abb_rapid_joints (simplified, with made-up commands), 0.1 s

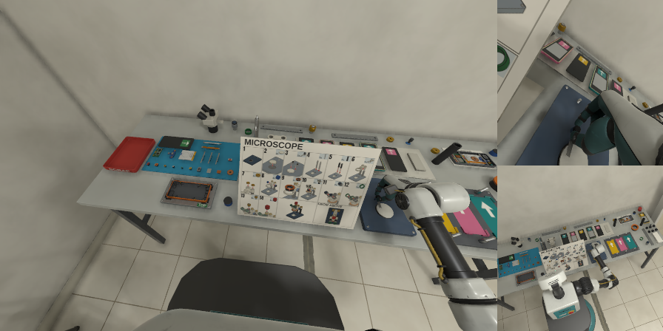R joints 1 46 103 39 -59 15, 467 -442 52, 2 4 -100, 100 -7 2, 3, tips 15 33 124, 16 57 126, 7 45 63, -10 43 56, -22 42 51. Torso joints 325. Base. Camera 92 3 658, 61 7 -79, 10 -99 -1
MoveAbsJ [0.9,45.9,102.7,38.6,-59.3,15.5], v10, fine, tool0;
g_MoveTo 2.7;
Set_thumb [15.0,33.2,124.1];
Set_index [15.9,57.0,125.7];
Set_middle [6.7,44.8,63.0];
Set_ring [-10.0,43.3,55.6];
Set_little [-21.9,41.8,51.0];
Set_torso [325.1];
Set_base [0.0,0.0,0.0];

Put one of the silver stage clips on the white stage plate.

MoveAbsJ [1.0,45.7,102.3,38.6,-59.2,15.2], v20, fine, tool0;
g_MoveTo 0.0;
Set_thumb [15.8,41.4,121.9];
Set_index [16.9,49.2,123.2];
Set_middle [6.6,44.8,63.0];
Set_ring [-10.1,43.5,55.3];
Set_little [-21.5,41.8,51.1];
